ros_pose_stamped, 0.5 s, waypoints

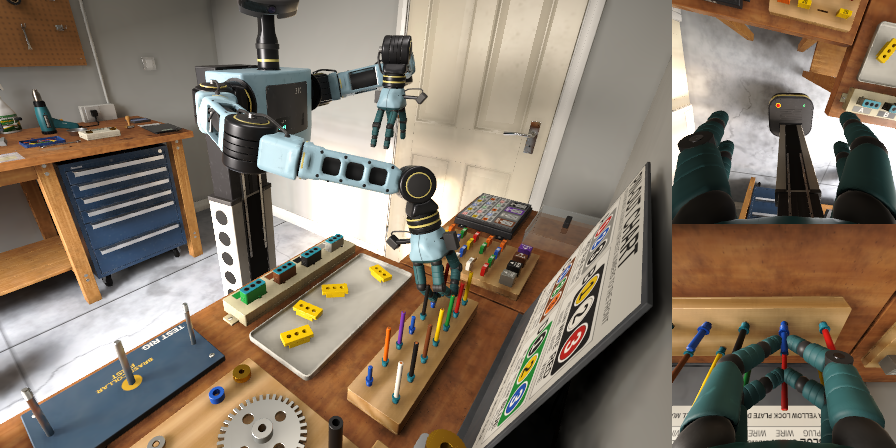R 673 -286 67, 40 -7 -91, 17 99 0, 1, tips 19 -8 131, 19 9 132, -19 5 124, -19 -5 124. L 408 69 261, 0 0 -100, 0 -100 0, 112, tips 19 66 131, 19 -66 131, -19 -66 131, -19 66 131. Base. Camera 738 -850 482, -42 78 -46, 88 48 2
right_pose: {position: {x: 0.6726, y: -0.2864, z: 0.0671}, orientation: {x: 0.082, y: 0.974, z: -0.019, w: 0.209}}
right_gripper: {position: 0.0014}
right_thumb: {thumb_x: 0.0186, thumb_y: -0.0084, thumb_z: 0.1311}
right_index: {index_x: 0.0186, index_y: 0.0092, index_z: 0.1316}
right_middle: {middle_x: -0.0186, middle_y: 0.0050, middle_z: 0.1242}
right_ring: {ring_x: -0.0186, ring_y: -0.0052, ring_z: 0.1242}
left_pose: {position: {x: 0.4077, y: 0.0687, z: 0.2614}, orientation: {x: -1.000, y: 0.000, z: 0.001, w: 0.001}}
left_gripper: {position: 0.1117}
left_thumb: {thumb_x: 0.0185, thumb_y: 0.0661, thumb_z: 0.1310}
left_index: {index_x: 0.0186, index_y: -0.0661, index_z: 0.1310}
left_middle: {middle_x: -0.0186, middle_y: -0.0661, middle_z: 0.1310}
left_ring: {ring_x: -0.0186, ring_y: 0.0661, ring_z: 0.1310}
base: {forward: 0.0000, left: 0.0000, turn_left: 0.000}

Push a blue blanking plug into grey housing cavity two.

right_pose: {position: {x: 0.6670, y: -0.2842, z: 0.1229}, orientation: {x: 0.082, y: 0.974, z: -0.019, w: 0.209}}
right_gripper: {position: 0.0001}
right_thumb: {thumb_x: 0.0186, thumb_y: -0.0006, thumb_z: 0.1277}
right_index: {index_x: 0.0186, index_y: -0.0032, index_z: 0.1260}
right_middle: {middle_x: -0.0186, middle_y: -0.0119, middle_z: 0.1126}
right_ring: {ring_x: -0.0186, ring_y: 0.0127, ring_z: 0.1127}
left_pose: {position: {x: 0.4075, y: 0.0686, z: 0.2615}, orientation: {x: -1.000, y: 0.000, z: 0.001, w: 0.001}}
